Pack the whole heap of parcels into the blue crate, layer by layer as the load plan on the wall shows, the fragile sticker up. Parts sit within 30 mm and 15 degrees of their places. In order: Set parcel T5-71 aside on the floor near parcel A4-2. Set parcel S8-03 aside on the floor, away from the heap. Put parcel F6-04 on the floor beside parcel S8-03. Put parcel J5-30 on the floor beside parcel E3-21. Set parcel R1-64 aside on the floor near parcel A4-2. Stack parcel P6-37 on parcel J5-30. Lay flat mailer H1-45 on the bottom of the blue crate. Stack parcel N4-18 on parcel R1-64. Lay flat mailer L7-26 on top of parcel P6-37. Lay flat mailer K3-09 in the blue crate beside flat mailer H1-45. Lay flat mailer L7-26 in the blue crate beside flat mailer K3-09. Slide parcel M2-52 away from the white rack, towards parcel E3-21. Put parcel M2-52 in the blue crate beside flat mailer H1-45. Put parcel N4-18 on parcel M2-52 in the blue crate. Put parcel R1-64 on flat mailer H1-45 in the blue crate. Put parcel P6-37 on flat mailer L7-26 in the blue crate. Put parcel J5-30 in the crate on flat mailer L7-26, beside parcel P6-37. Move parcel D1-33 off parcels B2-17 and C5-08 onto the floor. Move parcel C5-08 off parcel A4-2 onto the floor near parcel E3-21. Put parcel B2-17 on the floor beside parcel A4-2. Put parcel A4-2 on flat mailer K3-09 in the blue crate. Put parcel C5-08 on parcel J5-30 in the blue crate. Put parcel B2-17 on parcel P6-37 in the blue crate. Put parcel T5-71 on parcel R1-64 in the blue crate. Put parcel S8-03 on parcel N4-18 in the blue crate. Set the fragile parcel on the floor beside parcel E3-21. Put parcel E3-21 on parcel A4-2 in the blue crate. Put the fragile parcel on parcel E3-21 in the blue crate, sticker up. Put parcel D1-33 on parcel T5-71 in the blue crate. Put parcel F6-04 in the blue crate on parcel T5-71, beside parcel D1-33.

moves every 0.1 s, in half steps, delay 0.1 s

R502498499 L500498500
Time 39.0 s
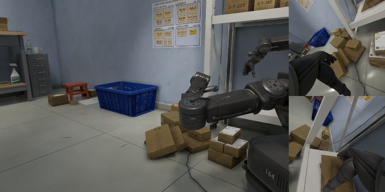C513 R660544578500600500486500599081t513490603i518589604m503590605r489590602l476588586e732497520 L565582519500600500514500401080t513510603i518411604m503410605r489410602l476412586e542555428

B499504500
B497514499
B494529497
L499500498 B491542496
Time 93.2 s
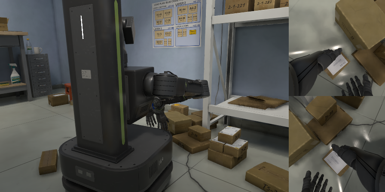C513 R523625599471560575545577456031t558574573i527613588m505621593r482614589l460596577e573556529 L520625604552559438516422439031t557426573i527387589m505378593r482386589l460404577e433549602

R499542498 L497544499
hold
hold
hold
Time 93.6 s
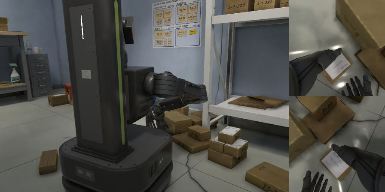C513 R523634599471560575545577456031t558574573i527613588m505621593r482614589l460596577e571562529 L520635604552559438516422439031t557426573i527387589m505378593r482386589l460404577e435555601

hold
L500498500
R500504500 L500502500
R496526499 L496524501
R494552500 L494550500
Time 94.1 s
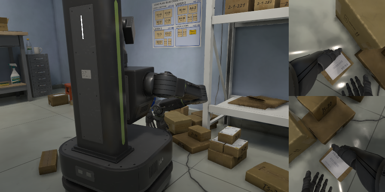C513 R523635599471560575545577456031t558574573i527613588m505621593r482614589l460596577e571562528 L520635604552559438517422439031t557426573i527387589m505378593r482386589l460404577e435555601

R494568500 L494568500501500502500
R496570499498500501500e474534504 L496570499
R498556501 L498558501
R498542501i500497502m500496503r500496504l501498502 L500542500i500503502m500502502r501504504l501503502
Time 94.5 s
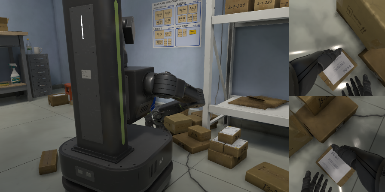C513 R522645599471560575545577456031t558574573i527613588m505621593r482614589l460596577e567567529 L519645604551560438517422439031t557426573i527387589m505378593r482386589l460404577e437560599

R501524502i500499501m500498502r500498502l500500501 L501524497i500501501m500501500r501502503l500501501
R497512505t499501499i500497503m500496504r500496503l501498502 L503512495t499499499i500503503m500502502r501504504l501503503
R496504506t497502499i499494505m500493505r501495504l501497502 L504504492500500500500t498499499i499506505m500506504r501506504l501505504
R494500506t496503499i499491506m500489507r501491506l502495504 L504500492t498498499i499509506m500510507r501509505l502507505
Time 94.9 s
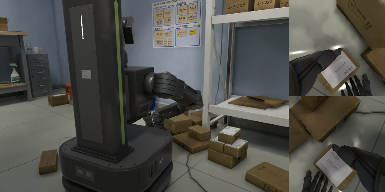C513 R522649600470560574545577455028t557574573i527611591m505618596r482611592l461595579e565569529 L519649604551560438517423439028t557425573i527389591m505380595r483389593l461406580e439564598

Rt496503499m500490506r501490506l501495503 Lt496497499m500509506
Rt496503499i499493504m500490506l501495503 Lt496497499i499507504m500510506r501509506l502506503
Rt497502499i499493504 Lt503502501i500502501m500501501r500501501l500499500
Rt505496501i501500500m500501500r501500500l500500499 Lm500501501r500501501l499498499
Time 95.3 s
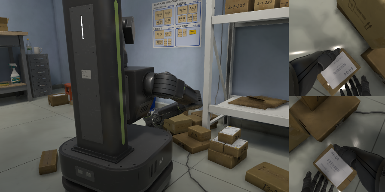C513 R521650600471561574546576454018t552578571i526605594m505612600r483606595l462589583e564570530 L519649604551561439518423438019t553423571i527394594m505387599r483393595l463413584e439564598

Ri500501499m500501499l500501499 Ll499497498
Rm500501499 Li499503502m500503502r500503502l499498498
Rt502499501i500499501 Li499504503m500504502r500504502
L503498495r500505503
R499488504i500497502m500497502r501497502l500500501 L503488495i499505503m500504503
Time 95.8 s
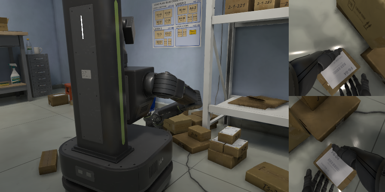C513 R521649600471561574545577455025t558573573i526608593m505615598r483609593l462590582e564569530 L519649604551561439518423438025t558426573i527392593m504385598r483391594l462410582e439564598

R499474504r501496503 L503476495m500504503r500505503l500499500
R499452504i500496503m500496502 L503454495i499505503m500505503l500500501e493468511
R499434504i500496503r501495504l500499501 L502436493l500501501
R497418505i500495503m499496503r501494504 L502418493r501505503
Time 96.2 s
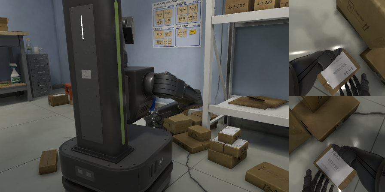C513 R521647600471561574545577454025t558574573i527608593m505615598r483609593l462590582e565568530 L519647604551561439518423438023t558426573i526394594m504386599r483393594l462409582e439562598

R497408505m499495503l500499500 L502408493m501504502
R497396505i500495503r501493504 L502398493
R497390503i500495503m500495503 L504390492i500505503m501504503
R497390505 L504390492
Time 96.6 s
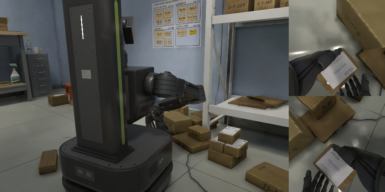C513 R521634600471561574545576454024t558574573i527606594m505614599r483608594l462589583e569561530 L519634604551561439518424438023t558426573i526394594m505387599r483393595l462410583e435553601

R497396505r501493504 L504396492497500499500m500505503r500505503
R497402505504496501500i499495503e515444501 L502404493496496499500
R497406505505492503500 L501410491496492499500r500506504
R497426505505490503500m499496503 L501428491i499505504
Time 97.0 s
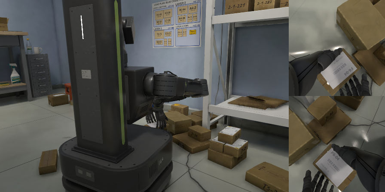C513 R521619600471561573546576454023t558574573i527606594m505613599r483607595l462589583e572553530 L519618604551561440518424438023t558426573i527394594m505387599r483393595l462410583e431545602

R497452505
Rr501493504 L504478492497498497500
Ri500495503m500495503l499501499
L504496492m500505503
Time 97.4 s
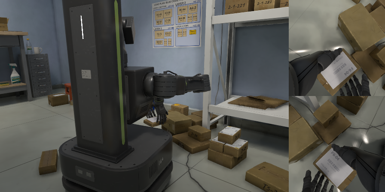C513 R521610600468561573547577456023t558574573i526606594m504613599r483607595l462589583e574547529 L519609604553561442521424439023t558426573i527394594m505387599r483393595l462410583e429540602

Rr501492504 Li499506503
hold
Ri500495504l501500500 B498500501
Li498506503r500507503 B492502503
Rr501493505 B484504505
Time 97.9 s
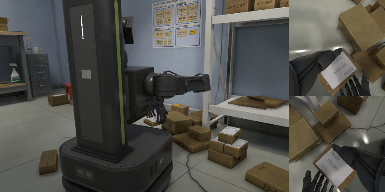C513 R521610600468561572547577457023t558574573i526606594m505613600r483606595l462590582e574547529 L519609604554561442521424439023t558426573i527394594m505387599r483393595l462410583e429540602

Lm500505504 B476506507
Ri499494503r501492505l500500501 Li499506503 B468508509
Lr501506504 B461510511
Ri499494502 B455511513
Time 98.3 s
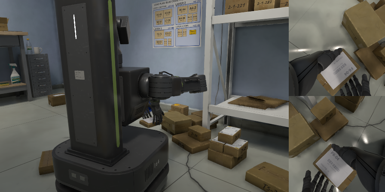C513 R513610594466561572548577458023t558574573i527606595m505613600r483607595l462590582e567547524 L510609598555561443522424439023t558426573i526395594m505387600r483394595l462410583e420540595

B449512514
Rr501492504 Lm500506503 B444513516
B439515517
B435516519
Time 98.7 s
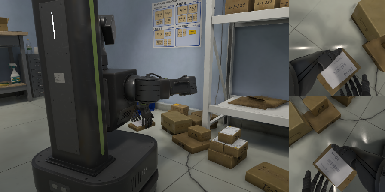C513 R494609580463561570550577459022t558574573i526605594m505613600r483606595l462590583e551547513 L491609584557561445524424440022t558426573i526395594m505387600r483394595l462410583e401540577

Ri500496503 Li499505504 B431516519
Rl500500499 B429516520
Lm500505503 B428517520
B428517521
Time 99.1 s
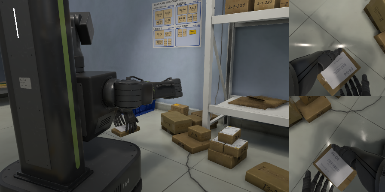C513 R469609560460561568552577462023t558574573i526605594m505613600r483606595l462590583e530547496 L466609564560561449528424442022t558426573i526394594m505387600r483394595l462410583e377540552

B428517521
B429517521
B431517520
Lm500506502 B434516519
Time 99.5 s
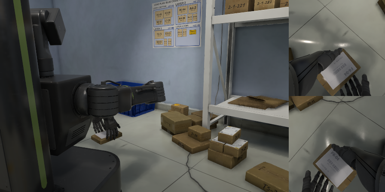C513 R443609537456561566554577466023t558574573i526605594m505613600r483606595l462590582e508547477 L440609541563561452531424443022t558426573i526394595m505387600r483394595l462410583e352540523

Rm500496502 B438514517
B443513516
Rr502492505 Li499506503m500505503 B448512515
B454512513
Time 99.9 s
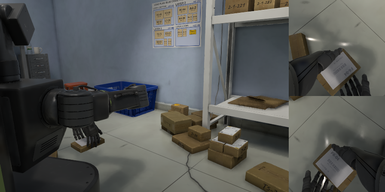C513 R423609515452561563556577468023t558574573i526605594m505613600r483606595l462590582e490547459 L419609519566561456534424445022t558426573i526394595m505388599r483394595l462410583e332540497

B460510511
B467508509
Li500506503 B475506508
Lm500504504 B483505505
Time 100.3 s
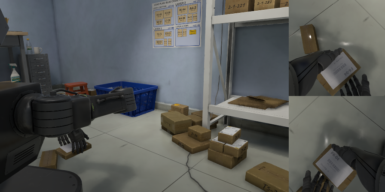C513 R409609501450561562557577470023t558574573i526605594m505613600r483607595l462590582e479547446 L405609504567561458536424446022t558426573i526395594m505388599r483394595l462410583e319540479

B490503503
Rr501491504
hold
hold
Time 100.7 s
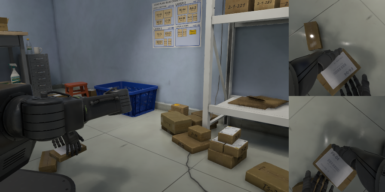C513 R405609497449561561557577471023t558574573i526605594m505613600r483606595l462590582e475547443 L401609500568561459536424447022t558426573i527395594m505387600r483394595l462410583e316540474

R495496504 Li499505503
Lm499505502
R489504499503502503500m500496503 L503506489497504497500
R484516495503506503500 L495518485497506497500
R470540485503512503500r502491505l500500501 L483542476497512497500
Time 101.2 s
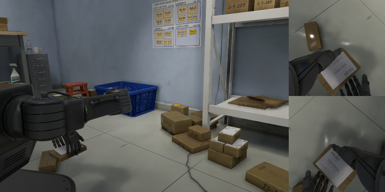C513 R405610497450561561557577471023t558574573i526605594m505613600r483606595l462590582e475547443 L402609500567561458536424447022t558426573i527395594m505387600r483394595l462410583e316540474

R456562475503516503500 L470564468497518497500m500505503
R442582467503522503500 L459584461497524499500r500506504
R434592461503526503500m500496502l500499500 L451596455497526499500i499506504
R431600458503528503500 L448602452497528499500
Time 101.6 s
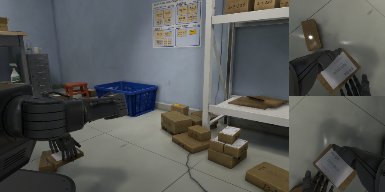C513 R401618493454561565555576467022t558574573i526605594m505613600r483606595l462590583e471553444 L397617497564561453532424444022t558426573i527394594m505387599r483394595l462410583e313544473

R430600456503528503500r501492505 L447604450497528497500
R436592460503526503500 L451596453497528497500r501507504
R444580466505522503500 L458584457497524497500
R459566478505516503500 L470570468497518499500
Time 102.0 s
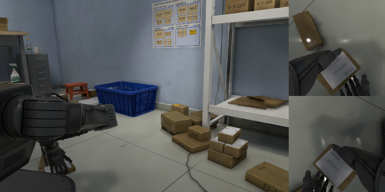C513 R391633486464561570550576459022t558574573i527605594m505613600r483606595l462590582e459564445 L388632491557561445524424440022t558426573i526394594m505387599r483393595l462410583e309552471

R473558488 L483560476
R484550497503506503500 L494552483
R492546503 L500548487e517526501
R495540504i499496503 L503544489
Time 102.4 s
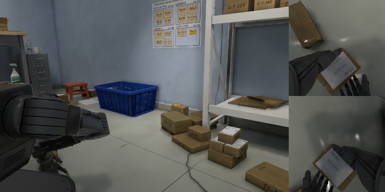C513 R387643483469561573547577456022t558574573i527605594m505613600r483606595l462589582e453572444 L384642488552561441519424438022t558426573i526395594m505387600r483394596l462410583e308557469

R496534506 L503538491
R496524506m500497502 L503526491
Re491502499 Li499506503r500507503
hold
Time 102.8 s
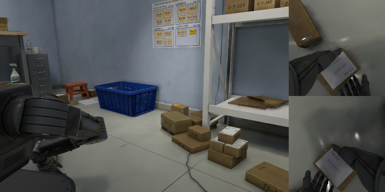C513 R386649483470561573546576455023t558574573i526606595m505613600r483606595l462589582e451575442 L384648487552561441519424438022t558426573i526395595m505387600r483394596l462410583e311560469

Rr501491505
R498498507i500495502
Li499505503
Ri500499500m500501500r501495503l499503498 Li499502501m500501501r500502502l500498498
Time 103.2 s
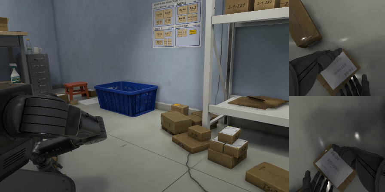C513 R386650483470561573546576455023t558574573i526606594m505613600r483606595l462589582e450574442 L384649487552561441519424438022t558426573i526395594m505388600r483395595l462410583e311560469

R498496507504500501500r501496503l499504498 L504500492i499501501m500499500r500501501
R499498504i500500501m500501499 L503500495i499501501
R501498502i501503498m500504497r500499501l499503498 L500500500i500498499m500497498r500499499l499497498
R502498499m500504497r500499500l500501499 L498498501i500499500m500499499r500500501l500499499
